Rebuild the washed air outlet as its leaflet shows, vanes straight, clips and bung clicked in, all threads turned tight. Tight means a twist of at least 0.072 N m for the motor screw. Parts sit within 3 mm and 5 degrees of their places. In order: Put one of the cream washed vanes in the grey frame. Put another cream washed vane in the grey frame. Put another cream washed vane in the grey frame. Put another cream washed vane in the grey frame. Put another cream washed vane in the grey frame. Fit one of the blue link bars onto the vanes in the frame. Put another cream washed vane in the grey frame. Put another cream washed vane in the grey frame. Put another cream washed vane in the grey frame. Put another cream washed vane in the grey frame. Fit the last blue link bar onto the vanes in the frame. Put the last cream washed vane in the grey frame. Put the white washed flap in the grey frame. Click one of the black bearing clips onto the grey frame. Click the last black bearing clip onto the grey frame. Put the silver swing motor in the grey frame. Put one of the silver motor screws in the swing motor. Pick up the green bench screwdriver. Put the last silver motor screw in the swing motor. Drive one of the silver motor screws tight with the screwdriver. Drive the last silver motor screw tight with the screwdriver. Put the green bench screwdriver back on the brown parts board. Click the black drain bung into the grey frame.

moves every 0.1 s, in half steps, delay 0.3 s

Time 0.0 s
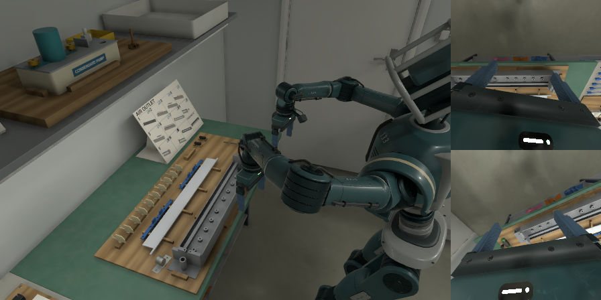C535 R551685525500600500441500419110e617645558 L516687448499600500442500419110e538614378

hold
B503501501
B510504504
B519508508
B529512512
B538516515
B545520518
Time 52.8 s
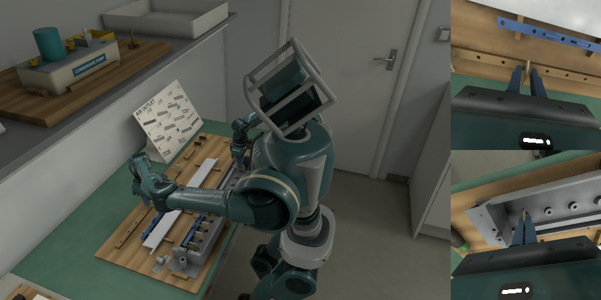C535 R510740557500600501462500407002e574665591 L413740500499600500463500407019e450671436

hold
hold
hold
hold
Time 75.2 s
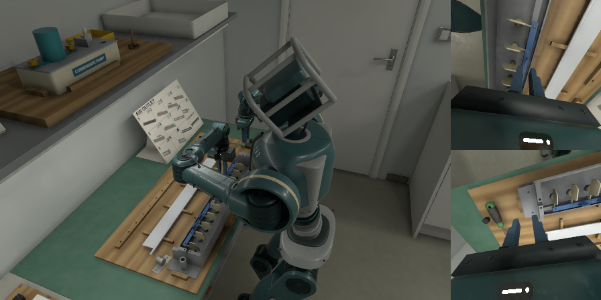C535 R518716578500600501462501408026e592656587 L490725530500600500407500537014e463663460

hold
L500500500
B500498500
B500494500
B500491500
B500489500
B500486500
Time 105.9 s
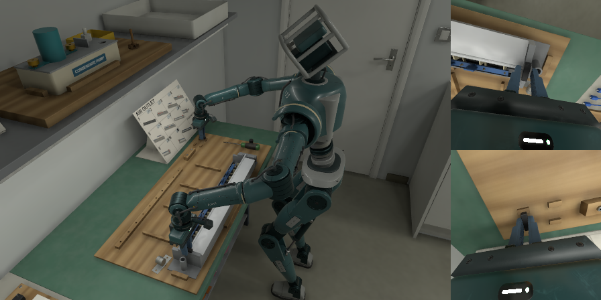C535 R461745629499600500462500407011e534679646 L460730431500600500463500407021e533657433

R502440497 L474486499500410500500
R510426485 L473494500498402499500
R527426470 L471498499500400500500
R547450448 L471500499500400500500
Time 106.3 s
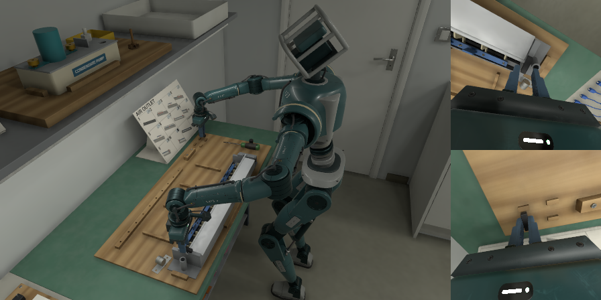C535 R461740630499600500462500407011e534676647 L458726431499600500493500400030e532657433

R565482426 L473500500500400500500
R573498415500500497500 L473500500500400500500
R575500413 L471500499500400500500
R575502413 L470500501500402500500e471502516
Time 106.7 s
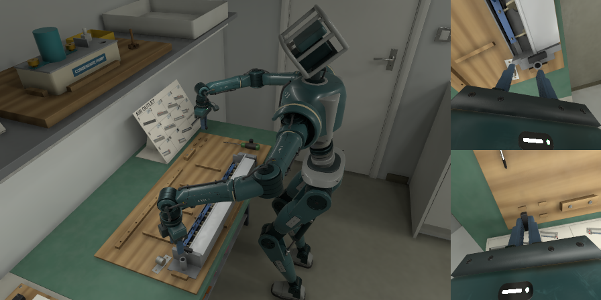C535 R467726623498600500462500407011e536671653 L452725430500600500562500421046e526658436

R576502412 L470500501497402500500e471500516
R576502412e494522484 L471500499497400500500e470498518
R575502413 L471502499500400500500
R573500412 L471506499500400500500
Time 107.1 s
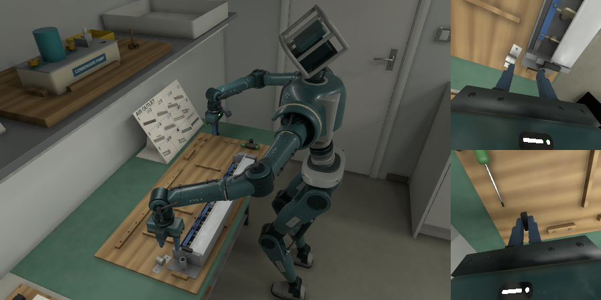C535 R482725605499600501462500407011e538673655 L446725431500600501599500483046e519659439

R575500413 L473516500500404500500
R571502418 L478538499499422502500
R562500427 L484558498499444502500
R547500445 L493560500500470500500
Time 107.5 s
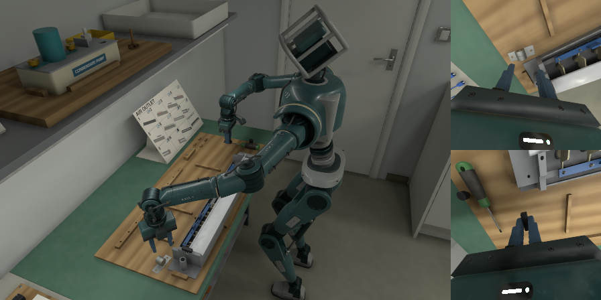C535 R498725586499600500462500407011e536677650 L440726430500600500584500555046e512660444

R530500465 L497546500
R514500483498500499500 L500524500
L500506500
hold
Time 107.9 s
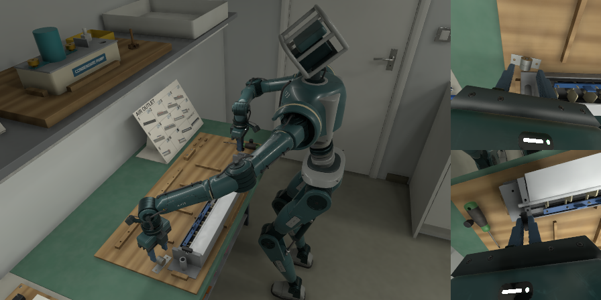C535 R512725571499600501462500407011e533679642 L436736430500600500553500585046e507664449

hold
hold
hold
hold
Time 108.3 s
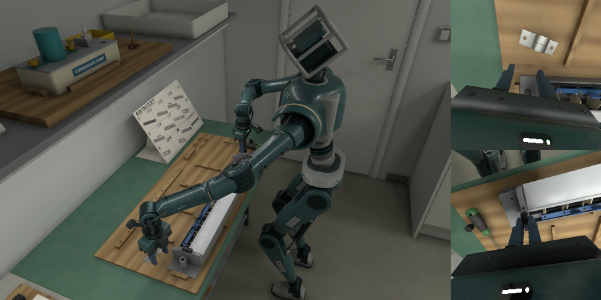C535 R514725568500600500462500407011e532680641 L436739430500600500553500585046e506665449

L489500512500504500500
L476500527497506500500
L464500540497510500500
L461500544500512500500
L468500534500510500500
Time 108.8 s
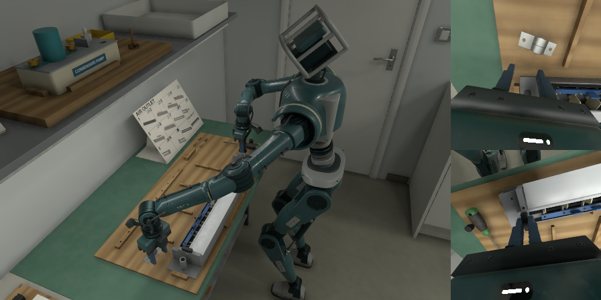C535 R513725568500600500462500407011e532680641 L434739432500600500554500584046e506665450

L479500522500506500500
L490500510
hold
hold
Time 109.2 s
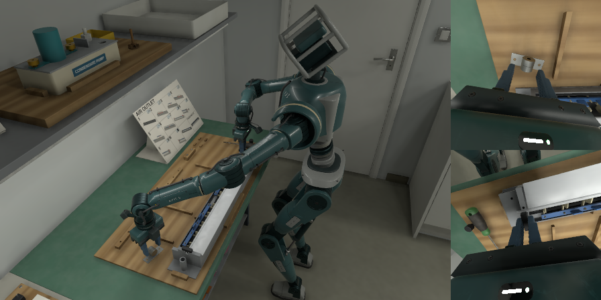C535 R513725569500600500462500407011e532680641 L427739440500600499560501580046e499667457

L500502500
hold
hold
hold
L500502500
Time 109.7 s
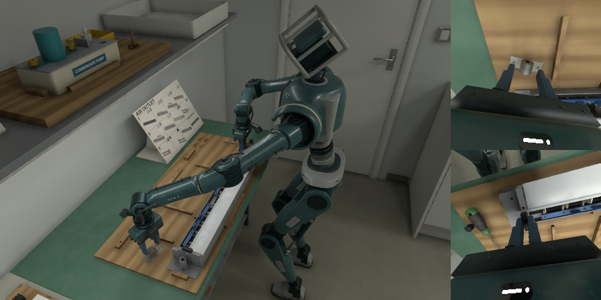C535 R513725568500600500462500407011e532680641 L427739441500600500561501580046e498667459

R504502498 L500506500
R507504497 L500510500
R507506497 L500510500
R505506496501500498500 L500510500
R507506497 L500510500
R507506497 L500512500
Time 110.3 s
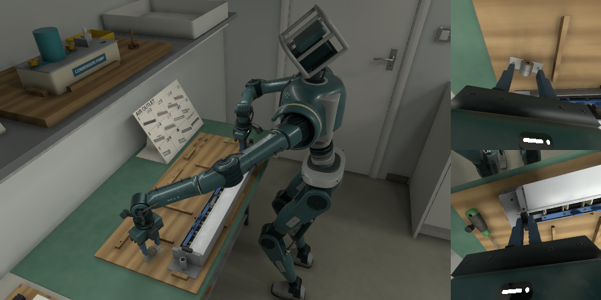C535 R514726568500600500462500407011e532680641 L427740441500600499561501580046e497668459

R504506498 L502512501
R501506498 L500510503
R500508500 L500510500
R502508501 L500512500
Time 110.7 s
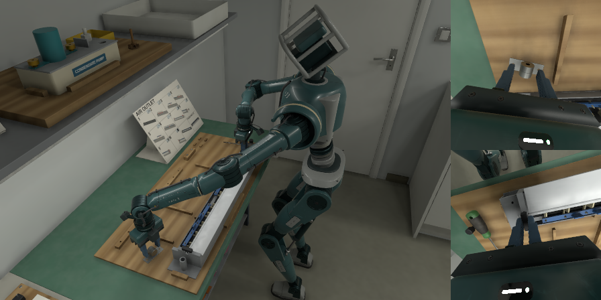C535 R515727568500600501462501407011e532681640 L427743441500600499561501580046e497669460

R500508500 L500512500
R500506500 L498508499
hold
hold
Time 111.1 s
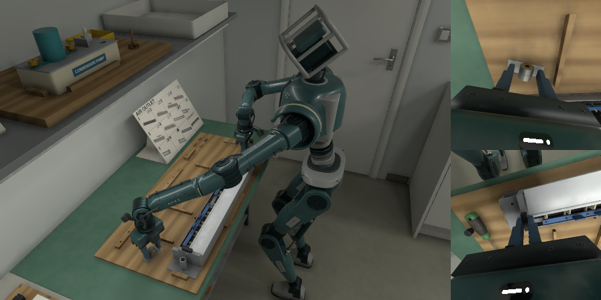C535 R516729568500600500462501407011e532681640 L427745441500600500561500580046e497670461

hold
L500500500500500500460
L500500500500500500460
L500500500500500500460
L500500500500500500464
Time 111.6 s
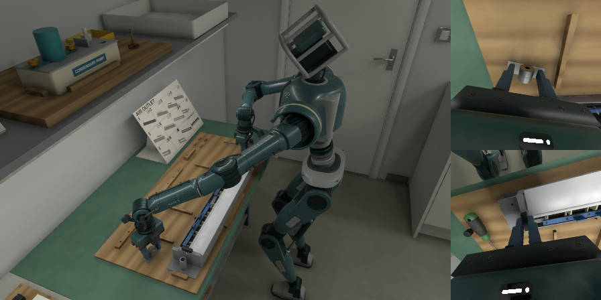C535 R516730568500600501462501407011e533682640 L427746441500600500561501580046e496671462

hold
hold
hold
hold
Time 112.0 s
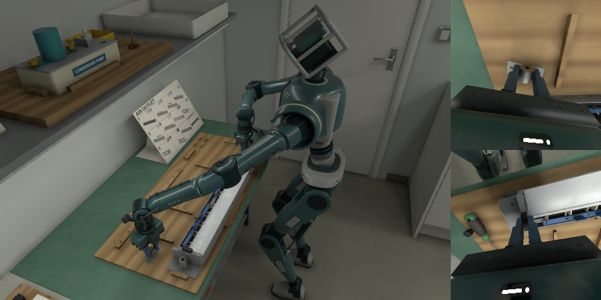C535 R516729568500600500462501407011e533682640 L427746441500600500561500580027e496671462

R500504500
R500510500
R500512500
R500516500
R500520500
R500524500
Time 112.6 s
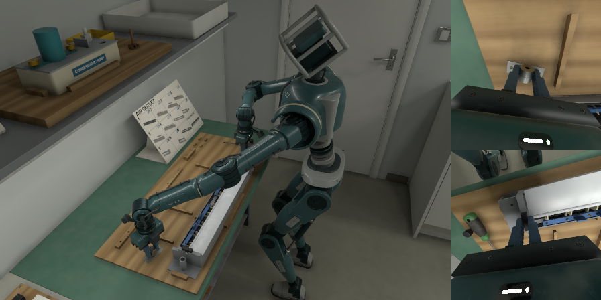C535 R516730568500600500462500407011e533682640 L427746441500600500561501580027e496671462

hold
R501520498
R500512500
R500502500
R501500498
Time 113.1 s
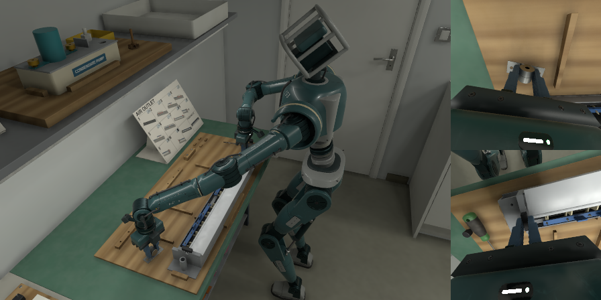C535 R516730568500600500462500407011e533682640 L427746441500600500561501580027e496671462

hold
hold
R501500498498500499510
hold
hold
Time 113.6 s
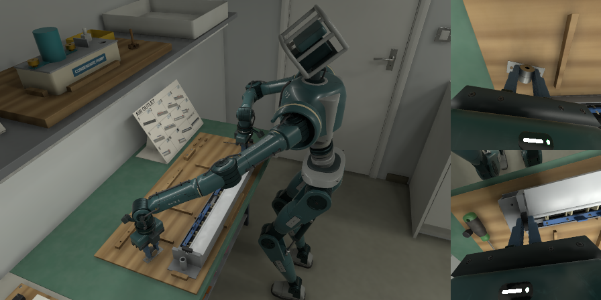C535 R516730568500600501462500407011e533682640 L427746441500600500561500580027e496671462

hold
hold
hold
R499494502 L500474500
R499490502 L500446500
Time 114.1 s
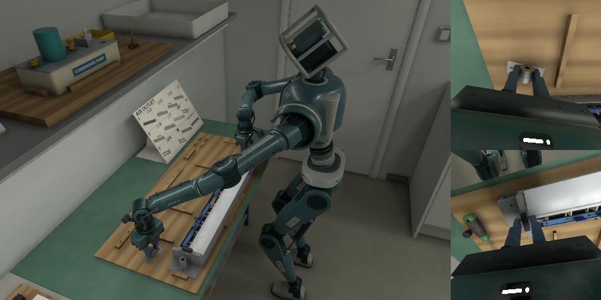C535 R516730567500600500462500407021e533682640 L427746441500600500561500580027e496671462

R500486503e500500500 L503412500e520448465
R501484506 L505396506500506500500
R503486510 L521412530500526500500
R501486513500500500523 L538442554500550500500
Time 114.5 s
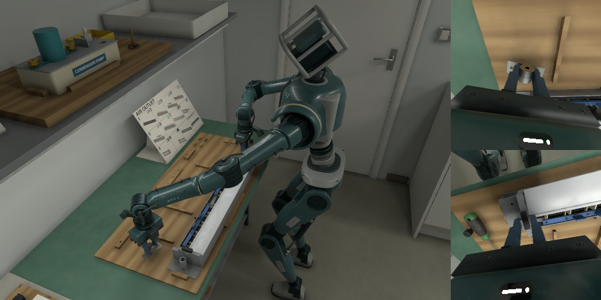C535 R515729568500600500462500407021e533681640 L426738441500600499561501579027e497668459

R502488518 L552468574501570498500
R502492528501500498500 L564488593501586498500
R505494538 L570498602501596498500
R505496541 L572502606500598497500
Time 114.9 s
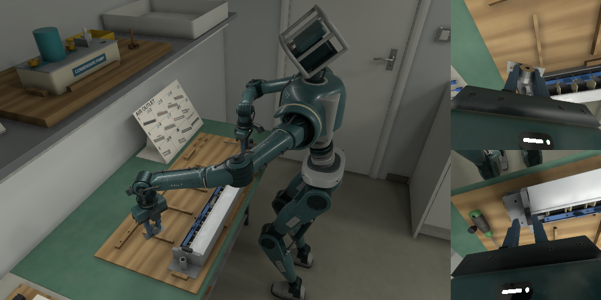C535 R516725570500600500462500407035e533680643 L434721451499600499583501556027e509658447

R505496541 L574502607501598496500
R504498542500502497500 L574502607502598497500
R504498542 L573502604502600497500
R504498542 L572502606501600498500e490496503
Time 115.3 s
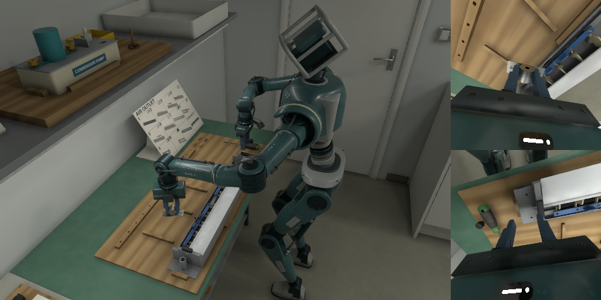C535 R517724579501600500462500407044e537679650 L448721473499600499599501488027e516658441

R504496542 L571502607501600498500e480496510
R504496542498500499500 L571500607501600498500e472498519
R504498542 L572502606500598497500e463500525
R505498541500500497500 L572502606500598497500e454502536
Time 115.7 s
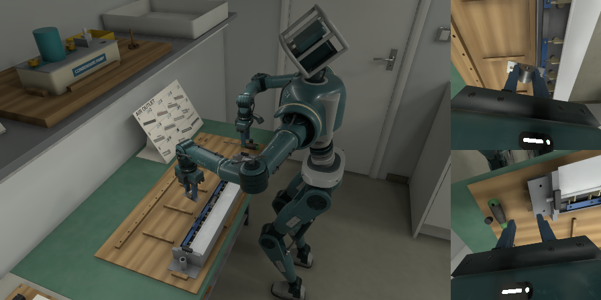C535 R518723587502600500461501408044e541679656 L462721493499600499572500431027e516658441

R505498541 L572500606501598498500e447500543
R504496542 L571500603501598498500
R504496542 L571500603501598498500
R504496542 L570500604501596498500
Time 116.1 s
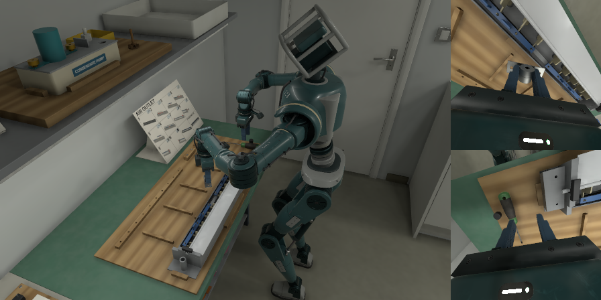C535 R519723596503600499461500408044e546678664 L477721515499600499507499400027e509658446

R504498542500500497500 L570500604501596498500e433498597
R504498542 L571500603501596498500
R504496540 L571500603501596498500
R504496535 L570500604501598498500
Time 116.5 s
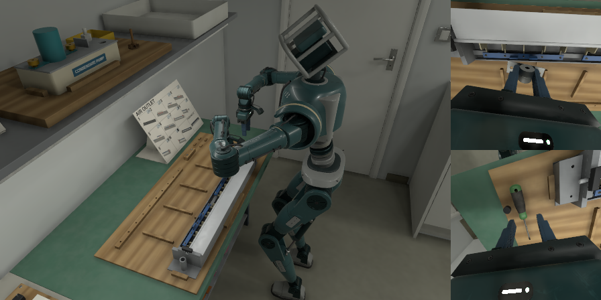C535 R520722605504600499461500408044e553676670 L492721538499600500439499421027e495658461

R505498531 L569500603501598498500
R503500527 L570502602500596500500e480496638
R502498521 L560520585500580500500
R503498517500500497500 L542544562501558498500
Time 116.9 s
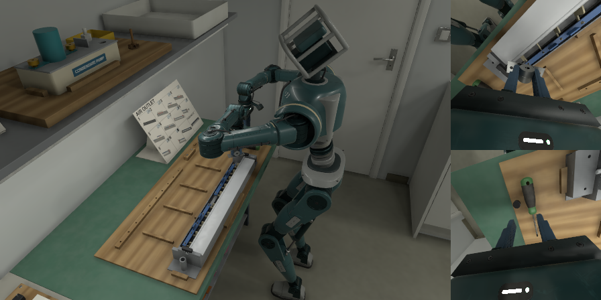C535 R520721613505600499461500408044e559675675 L507721561500600500402500483027e483659487

R502500511 L523554534503532500500
R500500507 L508548513503512500500
R499500504 L502530501
L498512499500500500500
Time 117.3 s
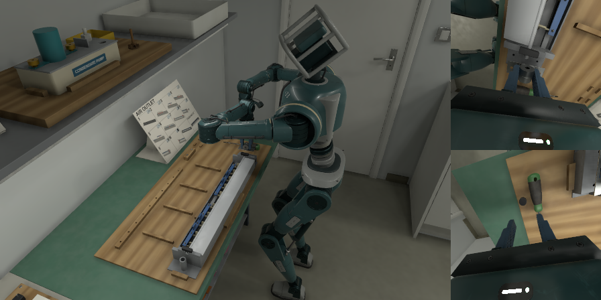C535 R521721618506600498462501408044e563674678 L519728577500600499406500535027e481661512

L498502499
hold
hold
hold
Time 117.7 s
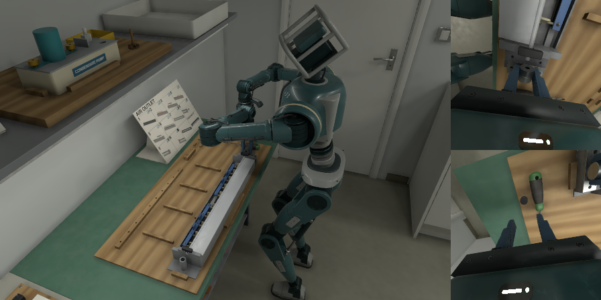C535 R521721618506600498461501408044e563674678 L519733578500600500407500537027e481665514

hold
L500500500
L500504497
L502508494502498501500
L500508493
L500508493
L499506492
L497504490
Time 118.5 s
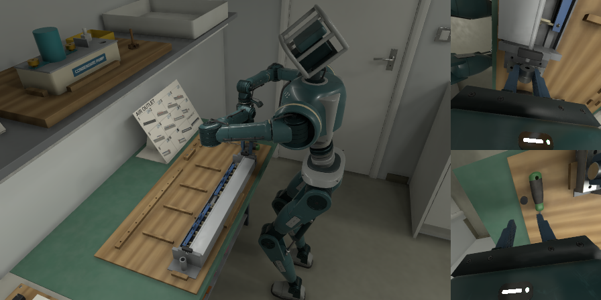C535 R521721618506600498461501408044e563674678 L519734577500600500407499537027e481666513

L495500489
L497500488
L497500488
L495500489
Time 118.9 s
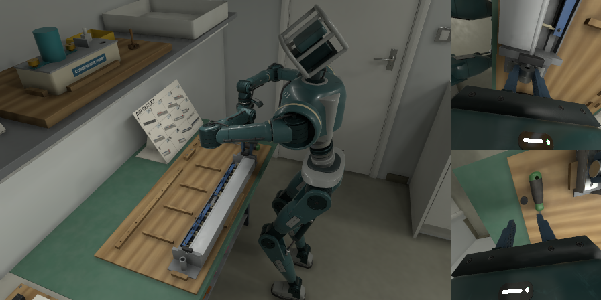C535 R521721618506600498461501408044e563674678 L519735575499600501407499536027e481666511

hold
L498500499500500500511
hold
hold
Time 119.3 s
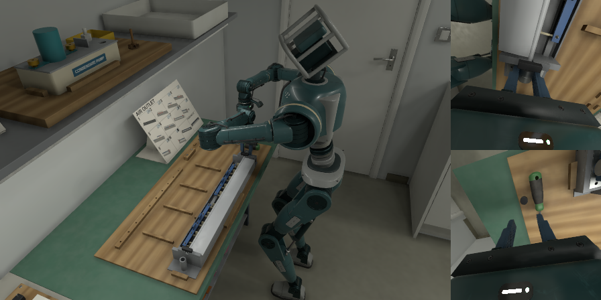C535 R521721618506600498461501408044e563674678 L518735573500600501407499537027e481666509

hold
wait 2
L500478500
L498452499
L488426503502492501500
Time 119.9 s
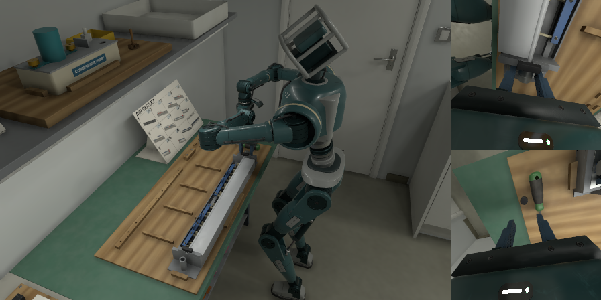C535 R521721618506600498461501408044e563674678 L518735573500600501407499536038e481666508

L473416510500482500482e497450490
L442440522500462500500e499462492
L411474535500444500500e501482496
L395494540501432498500
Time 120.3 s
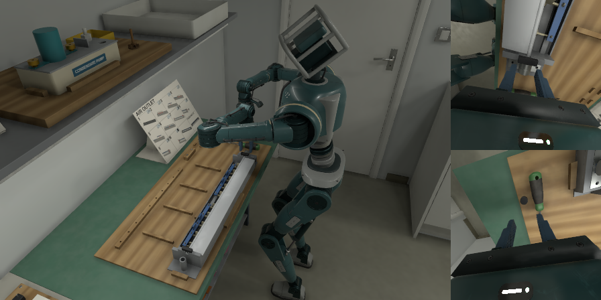C535 R521721618506600498461501408044e563674678 L517726573499600501406499534038e481661507

L391498542501430498500
L391500542500428500500
L390502544500428500500
L390502544500430500500e501500543
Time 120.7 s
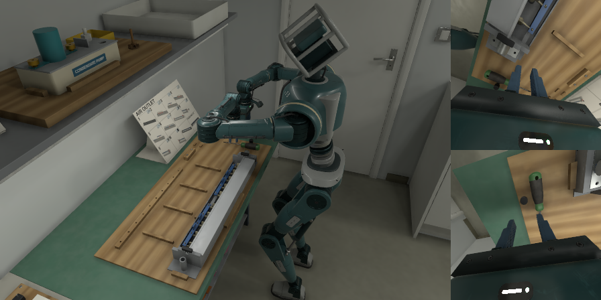C535 R521721618506600498462501408044e564673678 L500717579500600501400500498020e481656506

R500502500 L389502541500430500500e504498552
R499512494 L389500541500428503500
R495524487 L391504542500430503500
R490542476 L403524539500438500500
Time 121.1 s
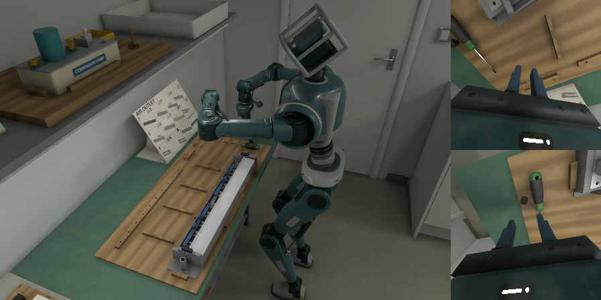C535 R521721618506600498461501408044e563674678 L476717588501600501415501447020e481657513

R489556470 L422550533500450500500
R488558469499502502500 L454578519500472503500
R490550473 L484592506499490504500
R492536480 L497578500500498503500
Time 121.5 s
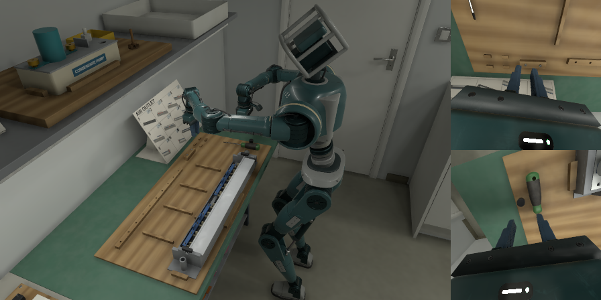C535 R520728615506600498462501408044e560678675 L452720597501600501455501411020e485661532

R495524487 L500550503
L500522503
L500508500
R500500500
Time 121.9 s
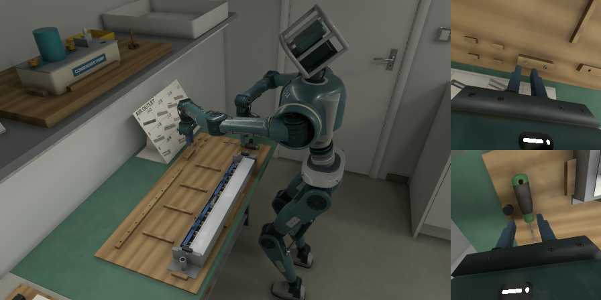C535 R518737610506600498461500408044e558682672 L448736599500600501463501407020e487669536

hold
hold
hold
R500504500500498500500 L500502500
R500510500 L500504500e500494500
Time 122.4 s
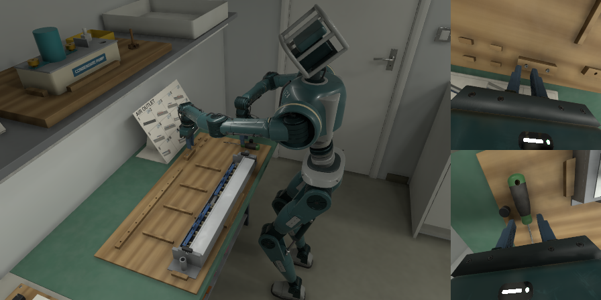C535 R517739609505600498461500408044e558683672 L448739599500600501463501407020e488670536

R500512500 L501506498499500502500
R500512500 L500506500
R500510500 L500506500
R499510502 L500506500
R499510502 L500506500
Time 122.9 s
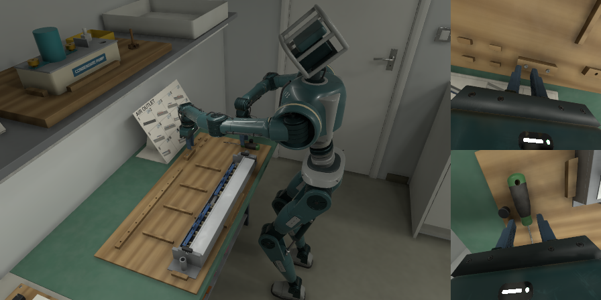C535 R517740609505600498462500408044e558684671 L448739599499600501463500407020e488670536

R500512500 L500506500
R500512500 L500506500
R500512500 L500506500
R500512500 L500506500
